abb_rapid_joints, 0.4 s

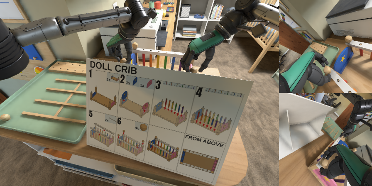R joints 101 25 -83 51 122 -85 -74, 614 -99 158, 0 0 -100, -19 98 0, 33, tips 14 23 125, 24 71 125, 6 71 126, -10 40 66, -22 39 59. L joints 110 29 -97 78 62 -99 107, 643 192 161, 2 -1 -100, -49 -87 0, 33, tips 14 -23 124, 24 -71 126, 6 -71 125, -10 -40 66, -21 -39 60. Torso joints 188. Base. Head 11 34. Camera 172 17 455, 68 16 -71, 19 -98 -4
T_ROB_R: MoveAbsJ [101.4,24.8,-83.2,51.3,121.6,-85.3,-74.3], vmax, fine, tool0;
T_ROB_R: g_MoveTo 33.1;
T_ROB_R: Set_thumb [14.5,22.7,124.5];
T_ROB_R: Set_index [23.8,70.9,125.2];
T_ROB_R: Set_middle [5.8,70.7,125.6];
T_ROB_R: Set_ring [-10.2,40.4,66.0];
T_ROB_R: Set_little [-21.6,39.4,59.1];
T_ROB_L: MoveAbsJ [110.0,28.7,-97.1,77.6,62.3,-99.2,106.6], vmax, fine, tool0;
T_ROB_L: g_MoveTo 33.2;
T_ROB_L: Set_thumb [14.5,-22.9,124.3];
T_ROB_L: Set_index [24.1,-71.1,125.5];
T_ROB_L: Set_middle [6.3,-71.1,124.9];
T_ROB_L: Set_ring [-9.8,-40.1,66.1];
T_ROB_L: Set_little [-21.3,-38.7,59.7];
Set_torso [187.8];
Set_base [0.0,0.0,0.0];
Set_head [11.4,34.3];

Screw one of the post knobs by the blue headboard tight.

T_ROB_R: MoveAbsJ [101.5,19.7,-82.5,42.7,121.9,-92.3,-83.6], vmax, fine, tool0;
T_ROB_R: g_MoveTo 33.0;
T_ROB_R: Set_thumb [14.6,23.4,124.6];
T_ROB_R: Set_index [23.7,70.3,125.9];
T_ROB_R: Set_middle [5.8,70.8,125.7];
T_ROB_R: Set_ring [-10.3,40.1,65.3];
T_ROB_R: Set_little [-21.0,39.4,58.6];
T_ROB_L: MoveAbsJ [109.4,24.9,-96.7,71.8,63.6,-103.7,111.2], vmax, fine, tool0;
T_ROB_L: Set_thumb [14.4,-23.0,124.3];
T_ROB_L: Set_index [23.4,-71.5,125.5];
T_ROB_L: Set_middle [6.2,-71.1,124.9];
T_ROB_L: Set_little [-21.1,-38.6,59.8];
Set_base [0.1,-0.1,0.0];
